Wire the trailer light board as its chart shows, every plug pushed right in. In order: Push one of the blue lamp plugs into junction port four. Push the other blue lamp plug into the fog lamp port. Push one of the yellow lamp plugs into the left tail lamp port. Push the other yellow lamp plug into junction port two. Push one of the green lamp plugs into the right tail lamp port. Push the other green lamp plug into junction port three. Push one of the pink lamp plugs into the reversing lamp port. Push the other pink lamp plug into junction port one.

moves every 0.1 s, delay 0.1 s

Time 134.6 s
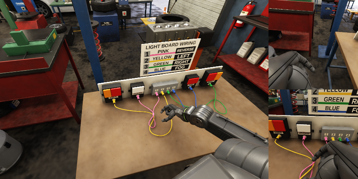C544 R538636340438579497505508600026t512513604i513566605m505537563r492534555l482533550e612592261 L383631274561576520556477420026t512488604i513434606m505464562r492466555l482467550e396594176 E473545

hold
hold
hold
R500500499
hold
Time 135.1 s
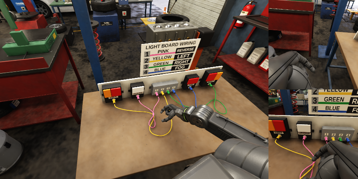C544 R538636340438579496505508600026t512513604i513566605m505537563r492534555l482533550e612591261 L383631274561576520556477420026t512488604i513434606m505464562r492466555l482467550e396594176 E473545

hold
hold
hold
hold
hold
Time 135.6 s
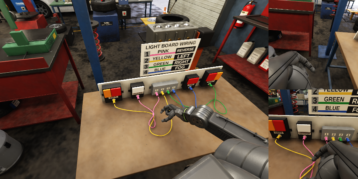C544 R537636340438579496505508600026t512513604i513566605m505537563r492534555l482533550e612592261 L383631274561576520556477420026t512488604i513434606m505464562r492466555l482467550e396594176 E473545

done
